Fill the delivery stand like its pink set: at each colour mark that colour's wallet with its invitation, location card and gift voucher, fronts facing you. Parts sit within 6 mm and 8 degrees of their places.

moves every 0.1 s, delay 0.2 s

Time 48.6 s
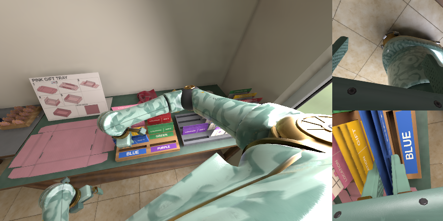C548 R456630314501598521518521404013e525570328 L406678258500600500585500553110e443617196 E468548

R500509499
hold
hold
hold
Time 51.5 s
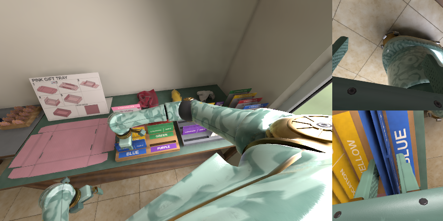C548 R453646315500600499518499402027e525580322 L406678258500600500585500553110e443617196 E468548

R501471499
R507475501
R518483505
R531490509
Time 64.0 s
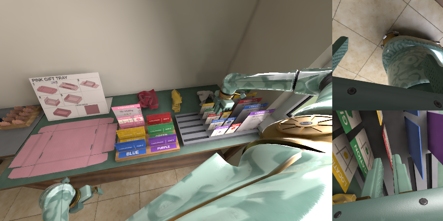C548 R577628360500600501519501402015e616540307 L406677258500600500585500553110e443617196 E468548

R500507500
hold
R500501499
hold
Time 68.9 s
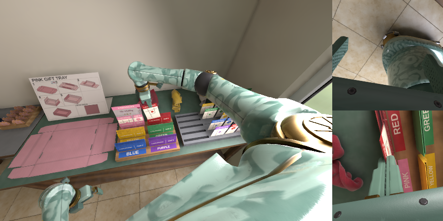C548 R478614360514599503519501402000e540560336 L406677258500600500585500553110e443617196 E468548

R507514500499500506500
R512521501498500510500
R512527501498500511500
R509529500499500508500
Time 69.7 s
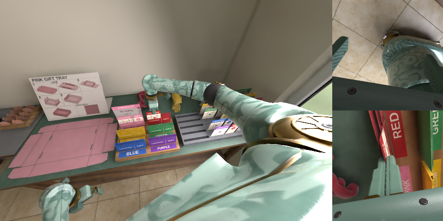C548 R482630360499600500518500402000e550570333 L406677258500600500585500553110e443617196 E468548

hold
hold
R500500499500500500516
hold
hold
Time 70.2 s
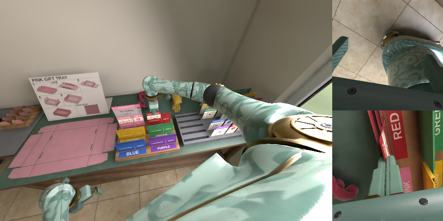C548 R482632360499600500519500402000e550571333 L406677258500600500585500553110e443617196 E468548

hold
R500495500
R500485500
R504480501
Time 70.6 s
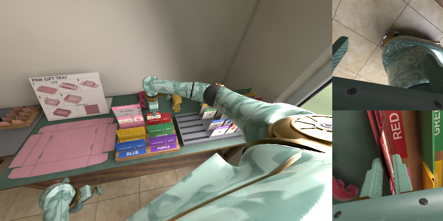C548 R482632360499600500519500402016e550571333 L406677258500600500585500553110e443617196 E468548

R512483502
R525488505
R538493509
R548495511
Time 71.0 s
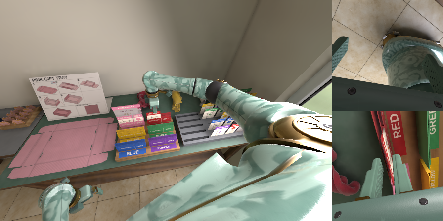C548 R484625361499600500519501402016e553568335 L406677258500600500585500553110e443617196 E468548

R552497511
R552498512
R552499512500500500500
R552499512
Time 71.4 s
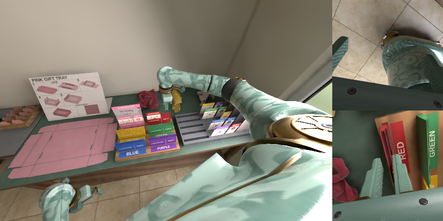C548 R503622365499600500519501402016e569565334 L406677258500600500585500553110e443617196 E468548

R553499512
R552499512
R552500512
R552501512
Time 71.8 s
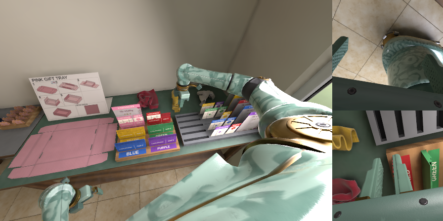C548 R525622370499600501519501402016e586562329 L406677258500600500585500553110e443617196 E468548

R552501513
R552500512
R552501512
R549502512
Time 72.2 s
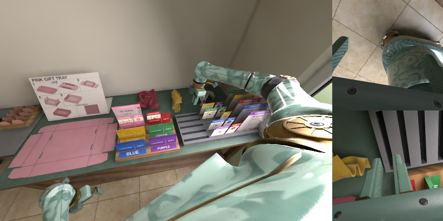C548 R547622376499600500519501402016e597557323 L406677258500600500585500553110e443617196 E468548

R542503510
R532505507500500499500
R520506504
R509506502
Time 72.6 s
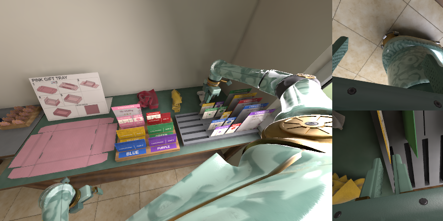C548 R567623381499600500519500402016e604554319 L405677258500600500585500553110e443617196 E468548

R503503501
hold
hold
hold
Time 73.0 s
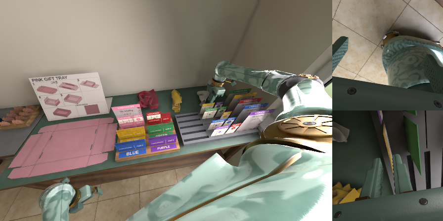C548 R573625382500600500519500402016e605554318 L406677258500600500585500553110e443617196 E468548

hold
R500507499
R500513499
R500516500
R500516500
R500512500
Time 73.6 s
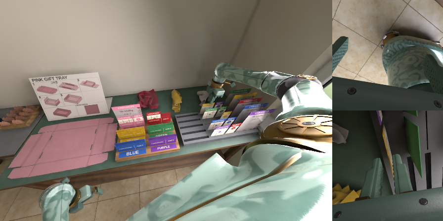C548 R573627382500600500519500402016e604555319 L406677258500600500585500553110e443617196 E468548

R500507499
R500503500
hold
hold
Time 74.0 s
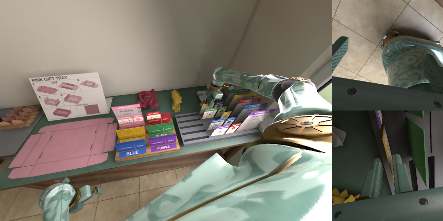C548 R573632382500600500519500402016e603557319 L406677258500600500585500553110e443617196 E468548

R500500499500500500484
hold
hold
hold
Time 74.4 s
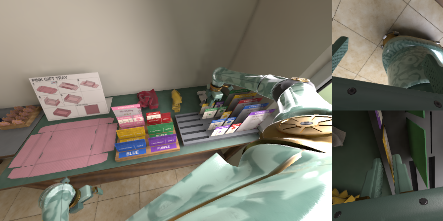C548 R573633382500600500519500402014e603557319 L406677258500600500585500553110e443617196 E468548

R500498500
R500488500
R499475499
R495467497
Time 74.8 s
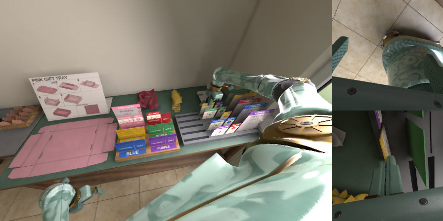C548 R573632382500600500519500402000e603557319 L406677258500600500585500553110e443617196 E468548

R488465495
R472470489
R459476484
R451482481
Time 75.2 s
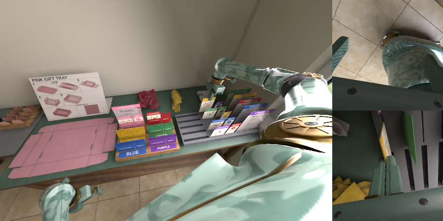C548 R570620381500600501519501402000e605552318 L405677258500600500585500553110e443617196 E468548

R449486481
R447489480
R448491480
R447492480
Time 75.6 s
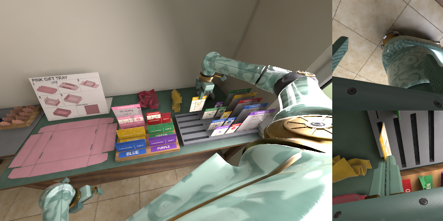C548 R549611373500600501519501402000e602553321 L406677258500600500585500553110e443617196 E468548

R448493480
R448494480
R448495480
R448495480500500499500
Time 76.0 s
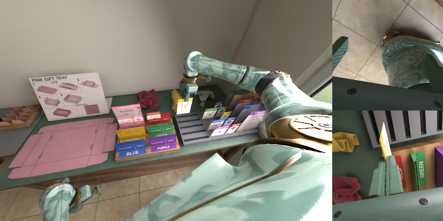C548 R526607364500600501519501402000e591556328 L406677258500600500585500553110e443617196 E468548

R448496480
R448496480500500498500
R449496480500500497500
R449496480501500497500
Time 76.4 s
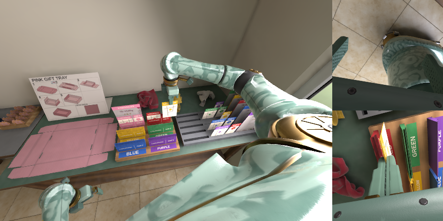C548 R504605356501600501519500402000e575558334 L406677258500600500585500553110e443617196 E468548

R448496480501500497500
R449496480501500497500
R449496480501500497500
R448496480501500497500
